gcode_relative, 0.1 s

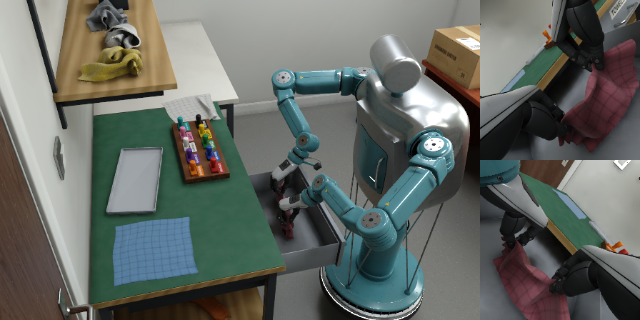R 465 -67 771, 0 0 -100, 99 13 0, 0, tips 15 39 126, 20 53 126, 3 48 126. L 480 56 739, 6 -2 -100, -95 31 -6, 0, tips 15 -37 125, 21 -51 126, 4 -50 127. Base. Camera 933 1130 1901, -20 -77 -61, -97 24 1

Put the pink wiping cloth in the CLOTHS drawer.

T1 G91 G1 X0.2 Y0.5 Z1.3 A0.4 B-0.2 C1.0 S0.4
T2 G91 G1 X-2.6 Y1.3 Z5.0 A0.2 B0.5 C0.4 S0.0
